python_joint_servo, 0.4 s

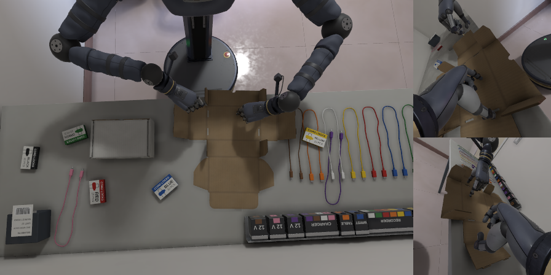R joints 57 52 -76 125 53 -45 20, 440 -61 878, 9 17 -98, 55 81 19, 16, tips 17 25 106, 17 67 107, 6 44 74, -10 40 65, -21 39 59. L joints 58 50 -71 95 100 -64 -58, 489 171 825, 0 1 -100, 3 100 1, 62, tips 15 10 123, 16 -92 127, 7 -43 74, -10 -40 66, -21 -39 59. Torso joints 663. Base. Camera 712 -42 1778, -14 2 -99, 9 100 1
right.servo_j([0.998, 0.910, -1.321, 2.184, 0.931, -0.779, 0.349])
right.gripper.move(0.016)
right.move_thumb(0.017, 0.025, 0.106)
right.move_index(0.017, 0.067, 0.107)
right.move_middle(0.006, 0.044, 0.074)
right.move_ring(-0.010, 0.040, 0.065)
right.move_little(-0.021, 0.039, 0.059)
left.servo_j([1.019, 0.871, -1.235, 1.655, 1.744, -1.119, -1.007])
left.gripper.move(0.062)
left.move_thumb(0.015, 0.010, 0.123)
left.move_index(0.016, -0.092, 0.127)
left.move_middle(0.007, -0.043, 0.074)
left.move_ring(-0.010, -0.040, 0.066)
left.move_little(-0.021, -0.039, 0.059)
torso.move(0.663)
base.move(0.000, 0.000, 0.000)

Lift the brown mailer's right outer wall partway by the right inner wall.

right.servo_j([1.011, 1.069, -1.288, 1.944, 1.805, -0.637, -0.683])
right.gripper.move(0.009)
right.move_thumb(0.017, 0.026, 0.107)
right.move_index(0.017, 0.066, 0.107)
right.move_middle(0.005, 0.043, 0.074)
right.move_little(-0.021, 0.039, 0.060)
left.servo_j([1.069, 0.783, -1.268, 1.611, 1.728, -1.132, -0.975])
left.gripper.move(0.071)
left.move_thumb(0.015, 0.012, 0.123)
left.move_index(0.015, -0.105, 0.124)
torso.move(0.665)
